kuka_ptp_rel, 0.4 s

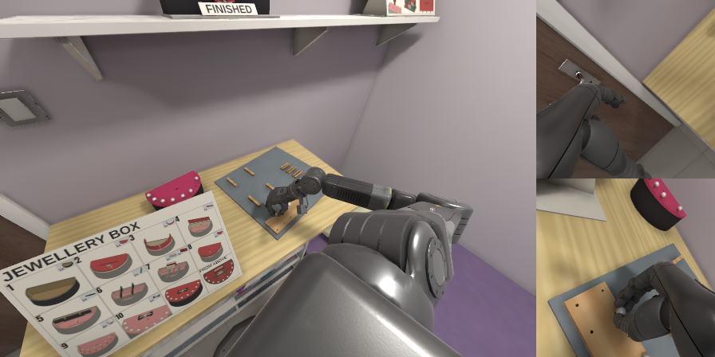R joints -40 59 24 119 71 -48 -19, 305 -391 42, 0 0 -100, 88 47 0, 7, tips 15 35 124, 24 55 126, 7 57 125, -10 42 60, -22 40 55. L joints 86 40 -57 44 82 -74 -27, 657 376 281, -1 0 -100, -89 45 1, 96, tips 15 13 123, 23 -104 125, 6 -106 126, -10 -40 66, -21 -39 59. Torso joints 314. Base. Head -47 43. Camera 60 -61 629, 48 -53 -70, -73 -68 2

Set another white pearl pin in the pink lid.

R: PTP_REL {A1 13.17, A2 9.98, A3 -9.93, A4 -0.32, A5 1.46, A6 -1.34, A7 8.76}
R: GRIP(0.0)
L: PTP_REL {A1 0.06, A2 -0.05, A3 0.00, A4 -0.12, A5 0.00, A6 -0.02, A7 -0.05}
